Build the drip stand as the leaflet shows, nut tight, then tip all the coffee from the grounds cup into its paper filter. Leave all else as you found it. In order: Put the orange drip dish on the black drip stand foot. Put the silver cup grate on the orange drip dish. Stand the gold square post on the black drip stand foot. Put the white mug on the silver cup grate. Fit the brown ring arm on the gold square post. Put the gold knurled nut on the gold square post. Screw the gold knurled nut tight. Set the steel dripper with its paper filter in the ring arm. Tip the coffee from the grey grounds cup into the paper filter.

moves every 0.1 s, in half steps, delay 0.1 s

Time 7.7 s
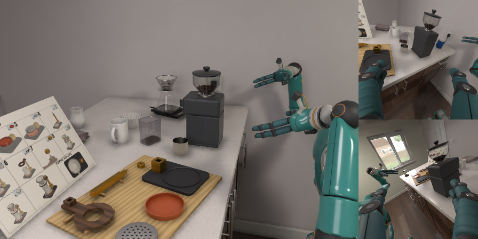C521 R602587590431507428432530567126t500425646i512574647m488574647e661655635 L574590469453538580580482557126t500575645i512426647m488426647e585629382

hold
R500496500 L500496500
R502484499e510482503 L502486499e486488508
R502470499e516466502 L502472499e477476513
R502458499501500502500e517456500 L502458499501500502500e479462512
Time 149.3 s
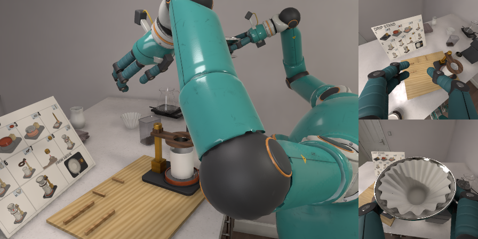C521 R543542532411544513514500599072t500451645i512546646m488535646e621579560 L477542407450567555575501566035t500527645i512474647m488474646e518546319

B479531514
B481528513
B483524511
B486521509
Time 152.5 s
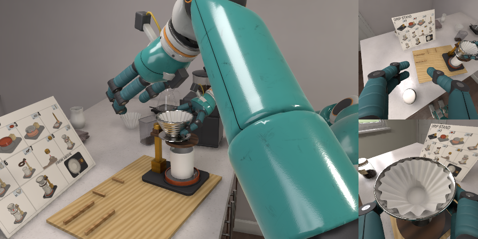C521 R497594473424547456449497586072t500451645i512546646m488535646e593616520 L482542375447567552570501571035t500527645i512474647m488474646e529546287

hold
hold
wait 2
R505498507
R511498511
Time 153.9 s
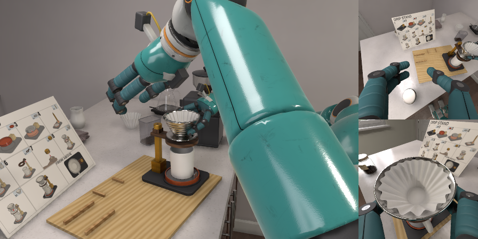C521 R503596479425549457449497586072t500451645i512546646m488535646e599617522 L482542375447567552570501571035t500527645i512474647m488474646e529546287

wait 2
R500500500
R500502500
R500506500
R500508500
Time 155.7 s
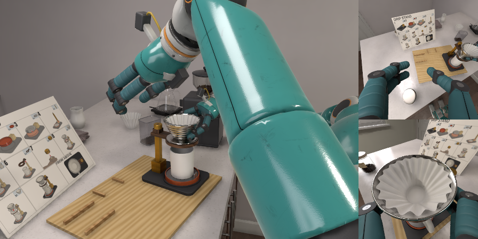C521 R503599479425549457449497586068t500453645i512544646m488532646e601619522 L482542375447567552570501571035t500527645i512474647m488474646e529546287

Rt500510500i500491500m500493499
Rt500501500i500499500m500499500
Rt500499500i500501500m500501500
Rt500497500i500502500m500503500
Rt500497500i500503500m500504500
Rt500494500i500507500m500511500
Rt500485500i500514500m500526500
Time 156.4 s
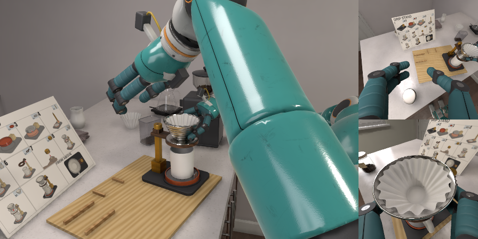C521 R503599479425549457449497586075t500449645i512547646m488535646e601619522 L482542375447567552570501571035t500527645i512474647m488474646e529546287

Ri500511500m500522500
Rt500494500i500506500m500515500
Rt500502500
Rm500501500
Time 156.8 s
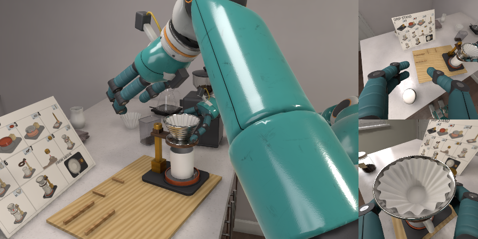C521 R503599479425549456449497586100t500441645i512558647m488558646e601619522 L482542375447567552570501571035t500527645i512474647m488474646e529546287

Rt500503500
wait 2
R503496503
R514488508
R527478515
R539470523
R545462527
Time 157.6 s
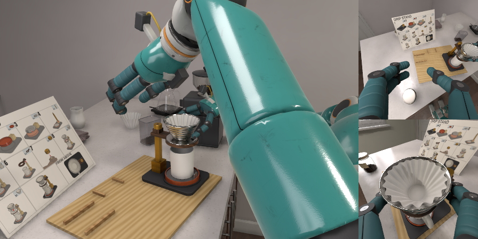C521 R506597480425549457449497586100t500441645i512558647m488558646e603618523 L482542375447567552570501571035t500527645i512474647m488474646e529546287

R548458529
R544460530499502498500
R536460531499508498500
R519462531499516498500t500492500i500508500m500508500
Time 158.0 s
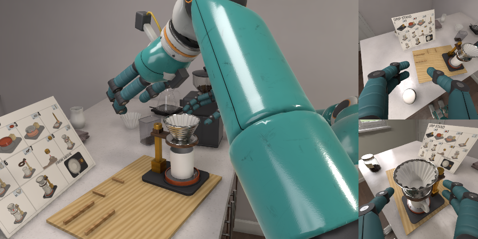C521 R516588486424549457449497586100t500441645i512558647m488558646e610613527 L482542375447567552570501571035t500527645i512474647m488474646e529546287

R498464533499528496500
R480466536498540494500e485458512
R466468539499550492500e469450510
R455470543499554492500
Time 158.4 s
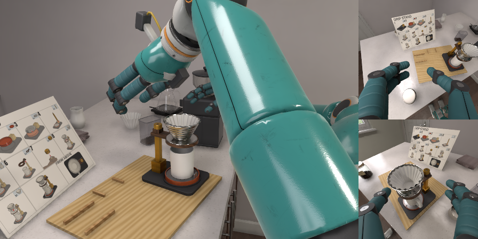C521 R516580494418551473468500595115t500433645i512565647m488565647e611605530 L482542375447567552570501571035t500527645i512474647m488474646e529546287

R450474548499554492500
R448484555497552493500
R446494564498550494500
R442506570500546494500
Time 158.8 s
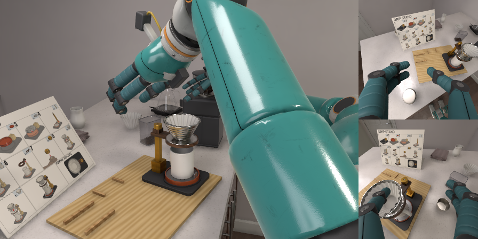C521 R506575506417556505508502600116t500433645i512566647m488566646e601594531 L482542375447567552570501571035t500527645i512474647m488474646e529546287

R441516575500546494500
R440528573500548494500
R439540569500550494500e437500471
R441552564500548494500
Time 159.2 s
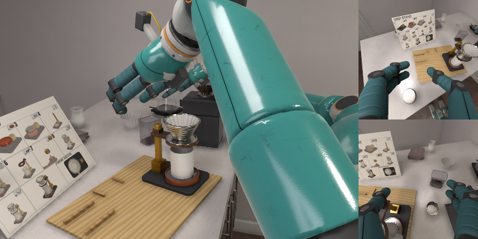C521 R493578522427560532542503591116t500433645i512566647m488566646e590589527 L482542375447567552570501571035t500527645i512474647m488474646e529546287

R449564561500540494500
R459570559500530496500
R469580559499518498500
R476586559500508500500
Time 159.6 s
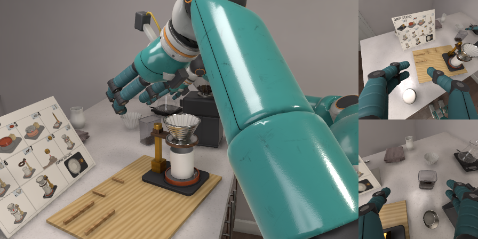C521 R482591537443564552568501574116t500433645i512566647m488566646e579591521 L482542375447567552570501571035t500527645i512474647m488474646e529546287

R478590558500504500500
R481578550500502500500
R487560539
R492538524500500500500
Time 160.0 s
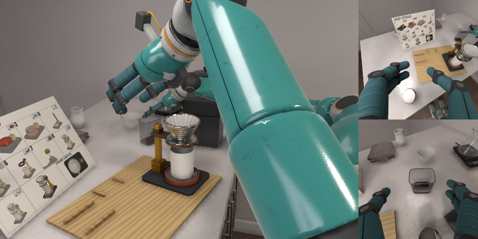C521 R478608549446564554571501570116t500433645i512566647m488566646e579597520 L482542375447567552570501571035t500527645i512474647m488474646e529546287

R497518510
hold
hold
hold
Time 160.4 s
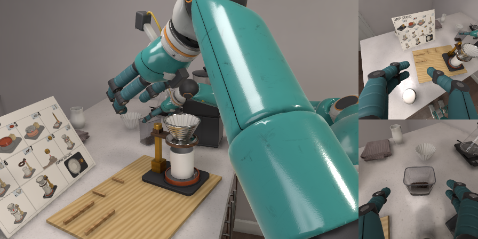C521 R477613552446564554571501570116t500433645i512566647m488566646e580598520 L482542375447567552570501571035t500527645i512474647m488474646e529546287

R496512506500502500500t500503500i500499500m500499500
R492526512t500509501i500495501m500494501
R486542518502502499500t500505500i500497500m500496500e491504493
R482550524502504499500t500505501i500496501m500496501e488496492
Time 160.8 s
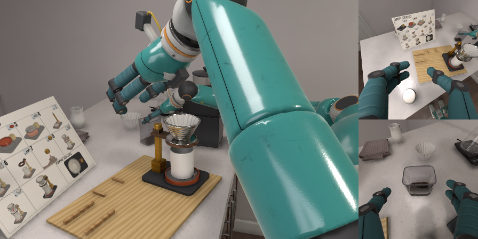C521 R476616554446564555572501569112t500436646i512564647m488564647e579599519 L482542375447567552570501571035t500527645i512474647m488474646e529546287

R480548525t500512502i500490502m500490502e485498489
R481544523t500499500i500499500m500498500
R480540521t500505501i500494501m500493501
R480538521t500493498i500504498m500504498
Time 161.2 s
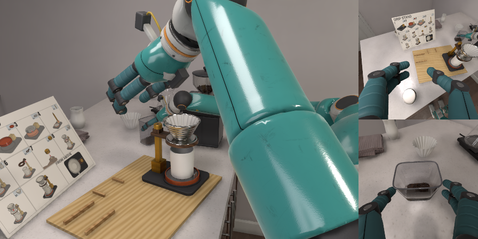C521 R472627559448564556573500568095t500445647i512557648m488557648e576599517 L482542375447567552570501571035t500527645i512474647m488474646e529546287

R485532517m500504499e482494488
R492522512e489490494
R497508508
Rt500499500
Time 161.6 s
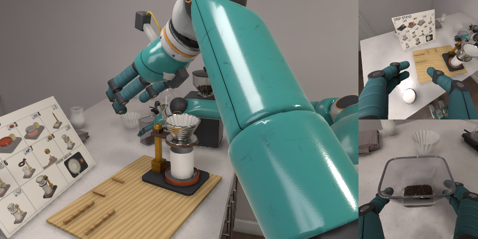C521 R468633563448564556573500568104t500439645i512560647m488560647e572599514 L482542375447567552570501571035t500527645i512474647m488474646e529546287

hold
R500500500t500507500i500495500m500496500
Rt500506500i500494500
Ri500494500m500496500
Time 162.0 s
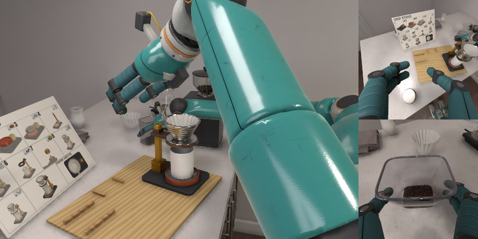C521 R468634563448564556573500568104t500439645i512560646m488560647e572599513 L482542375447567552570501571035t500527645i512474647m488474646e529546287

Rt500502500i500494500m500495500
Ri500494500
Rt500501500i500494500m500495500
Rt500503500i500494500m500495500
Rt500504500i500494500m500495500
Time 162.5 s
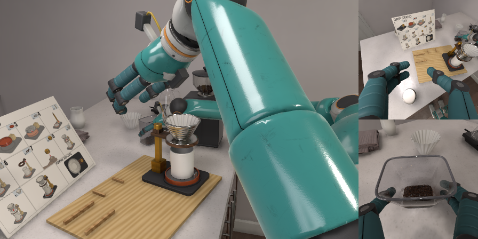C521 R468634563448564556573500568091t500444645i512551646m488553647e572599513 L482542375447567552570501571035t500527645i512474647m488474646e529546287

Rt500504500i500494500m500495500
Rt500504500i500499500m500495500
Rt500499500m500495500
Rm500499500
Rt500509500i500492500m500494500
Rt500520500i500486500m500488500
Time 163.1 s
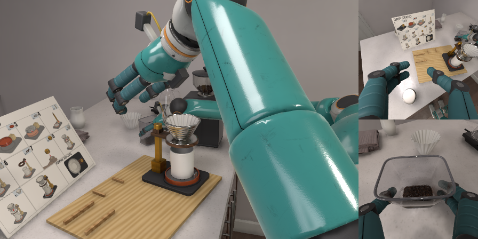C521 R468634563448564556573500568085t500446645i512548646m488547647e572599513 L482542375447567552570501571035t500527645i512474647m488474646e529546287

Rt500527498i500481499m500483499
Ri500481499m500483499
Rt500526497i500479498m500481498
hold
Rt500525498
R500498500
R500486500
R500468500
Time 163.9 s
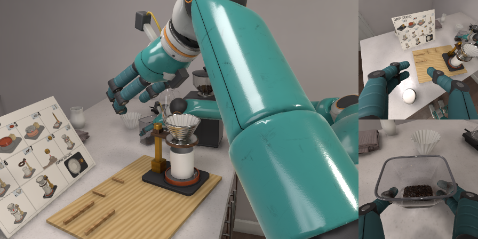C521 R468634563448564556573500568080t500449645i512547646m488546647e572599513 L482542375447567552570501571035t500527645i512474647m488474646e529546287

R500448500
R500434496
R506428483500498500500
R514426469500496500500
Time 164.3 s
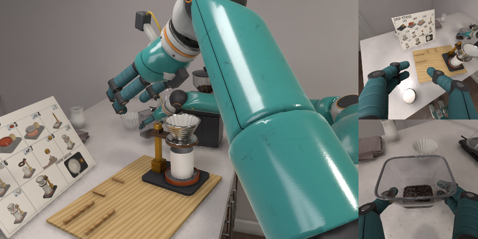C521 R468624563448564556573500568080t500449645i512547646m488546647e572594515 L482542375447567552570501571035t500527645i512474647m488474646e529546287

R522422453500492500500
R531420441500490500500
R537424434499486498500
R538426432499482498500
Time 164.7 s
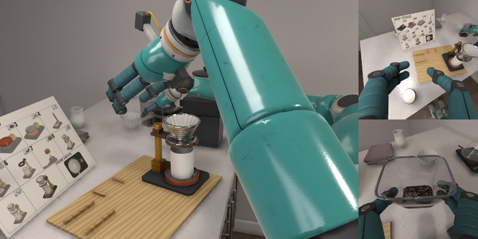C521 R473607553444563554569500572080t500449645i512547646m488546647e578589520 L482542375447567552570501571035t500527645i512474647m488474646e529546287

R542428432498476501500
R546430431498472501500
R550434431499468498500e541482523
R550434431499466498500
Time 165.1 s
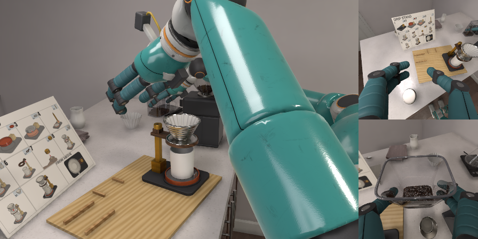C521 R482591537436563544556500583080t500449645i512547646m488546647e586583526 L482542375447567552570501571035t500527645i512474647m488474646e529546287

R552436430497464499500
R550434429498464501500
R550442425499468498500
R549448421499470498500
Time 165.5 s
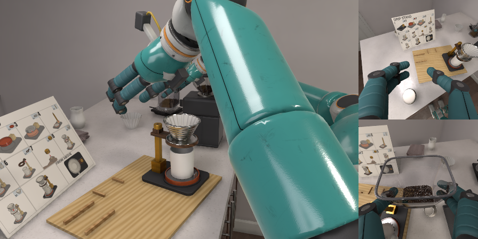C521 R493577522427564526533500594080t500449645i512547646m488546647e595578530 L482542375447567552570501571035t500527645i512474647m488474646e529546287

R544456414497472499500
R542464410498476501500
R542470404498478501500
R544474403499480498500
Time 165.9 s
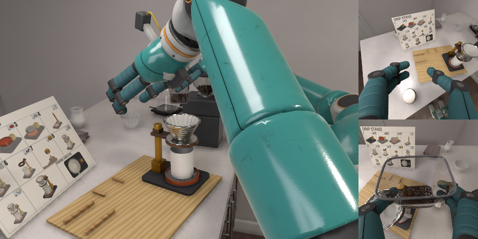C521 R503567503424564511514500599080t500449645i512547646m488546647e597574530 L482542375447567552570501571035t500527645i512474647m488474646e529546287

R541478402497482499500
R537482404495484498500
R532492406490492491500
R528500407484500487500
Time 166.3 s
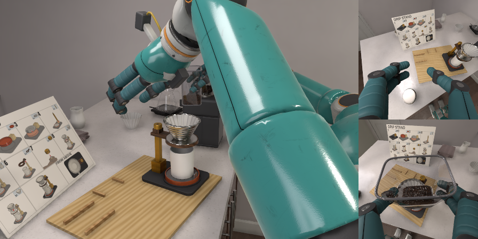C521 R512562481423564499500501600080t500449645i512547646m488546647e593570529 L482542375447567552570501571035t500527645i512474647m488474646e529546287

R521514410477510481500
R514526415472518477500
R510534417468524472500e450476466
R510538421465526471500e456480466
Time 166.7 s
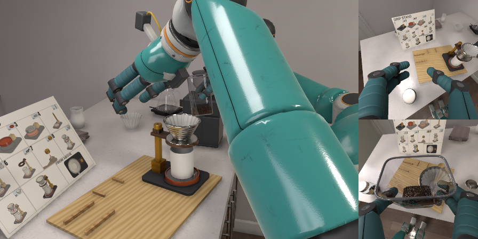C521 R517566461432573493508517598080t500449645i512547646m488546647e581566522 L482542375447567552570501571035t500527645i512474647m488474646e529546287

R507530435471522475500e460494470
R503522454480516482500
R502512478488508492500
R502504493
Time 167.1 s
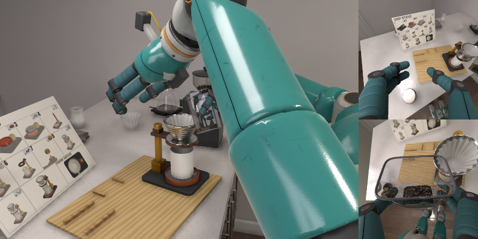C521 R519573447445582486528534590080t500449645i512547646m488546647e572563515 L482542375447567552570501571035t500527645i512474647m488474646e529546287

hold
hold
hold
hold
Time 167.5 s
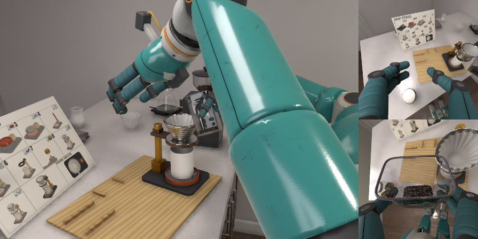C521 R519573446445582485529536589080t500449645i512547646m488546647e572564515 L482542375447567552570501571035t500527645i512474647m488474646e529546287

hold
R498498505491500493500
R494498511480500486500
R489498517469500480500
